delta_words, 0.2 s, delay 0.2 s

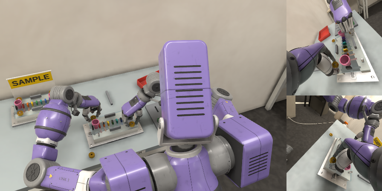R -18 886 729, 0 100 0, -93 0 -37, 13, tips 15 26 125, 15 65 126, 6 43 74, -10 40 66. L -191 885 758, 0 100 0, -75 0 -67, 14, tips 15 -26 124, 15 -67 125, 6 -44 74, -10 -40 66. Camera 953, 2 70 71, 100 -4 0

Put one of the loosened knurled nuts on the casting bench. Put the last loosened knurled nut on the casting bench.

R right 0 close 13t501511497i502487497m500500497r500500497 L right 0 close 4t501499500i500505499m500500500r500500499
